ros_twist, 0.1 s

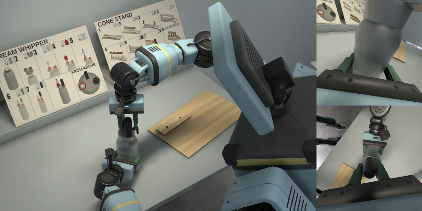R 561 -26 235, 0 1 -100, 91 41 1, 38. L 583 -51 67, 7 -97 -24, -100 -7 0, 76. Base. Camera 24 937 1227, 31 -71 -64, -92 -39 -2

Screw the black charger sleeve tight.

right_twist: {linear: {x: -0.007, y: -0.006, z: 0.000}, angular: {x: -0.03, y: -0.07, z: 2.28}}
right_gripper: {position: 0.038}
left_twist: {linear: {x: 0.000, y: 0.000, z: 0.000}, angular: {x: 0.00, y: 0.00, z: 0.00}}
left_gripper: {position: 0.067}
cmd_vel: {linear: {x: 0.000, y: 0.000}, angular: {z: 0.00}}
